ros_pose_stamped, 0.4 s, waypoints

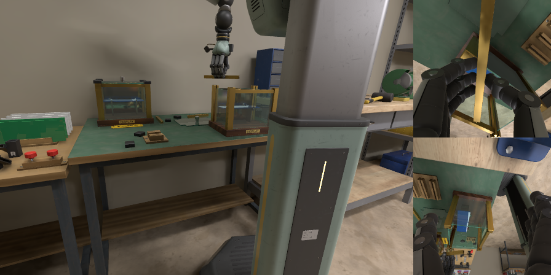R 405 -261 1089, -14 27 -95, -87 -50 -2, 126, tips 0 -76 145, 23 74 147, 0 74 147, -23 74 147. L 402 152 1031, 0 0 -100, 72 -69 0, 7, tips 0 11 142, 23 -14 146, 0 -14 145, -23 -14 145. Base. Camera -596 359 1027, 95 -14 -29, -14 -99 3
right_pose: {position: {x: 0.4049, y: -0.2614, z: 1.0892}, orientation: {x: -0.855, y: 0.495, z: 0.129, w: 0.085}}
right_gripper: {position: 0.1261}
right_thumb: {thumb_x: 0.0000, thumb_y: -0.0757, thumb_z: 0.1449}
right_index: {index_x: 0.0230, index_y: 0.0740, index_z: 0.1469}
right_middle: {middle_x: 0.0000, middle_y: 0.0740, middle_z: 0.1468}
right_ring: {ring_x: -0.0230, ring_y: 0.0740, ring_z: 0.1469}
left_pose: {position: {x: 0.4015, y: 0.1517, z: 1.0307}, orientation: {x: 0.920, y: 0.392, z: -0.001, w: 0.001}}
left_gripper: {position: 0.0072}
left_thumb: {thumb_x: 0.0000, thumb_y: 0.0112, thumb_z: 0.1419}
left_index: {index_x: 0.0230, index_y: -0.0135, index_z: 0.1458}
left_middle: {middle_x: 0.0000, middle_y: -0.0137, middle_z: 0.1454}
left_ring: {ring_x: -0.0230, ring_y: -0.0139, ring_z: 0.1454}
base: {forward: 0.0000, left: 0.0000, turn_left: 0.000}

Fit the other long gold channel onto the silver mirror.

right_pose: {position: {x: 0.4054, y: -0.2619, z: 1.0890}, orientation: {x: -0.855, y: 0.495, z: 0.129, w: 0.085}}
right_thumb: {thumb_x: 0.0000, thumb_y: -0.0755, thumb_z: 0.1455}
right_index: {index_x: 0.0230, index_y: 0.0739, index_z: 0.1470}
right_middle: {middle_x: 0.0000, middle_y: 0.0739, middle_z: 0.1469}
right_ring: {ring_x: -0.0230, ring_y: 0.0739, ring_z: 0.1470}
left_pose: {position: {x: 0.4049, y: 0.1324, z: 1.0310}, orientation: {x: 0.990, y: 0.140, z: 0.007, w: -0.006}}
left_gripper: {position: 0.0000}
left_thumb: {thumb_x: 0.0000, thumb_y: -0.0046, thumb_z: 0.1338}
left_index: {index_x: 0.0230, index_y: -0.0022, index_z: 0.1415}
left_middle: {middle_x: 0.0000, middle_y: -0.0026, middle_z: 0.1411}
left_ring: {ring_x: -0.0230, ring_y: -0.0038, ring_z: 0.1414}
base: {forward: 0.0001, left: 0.0001, turn_left: -0.001}
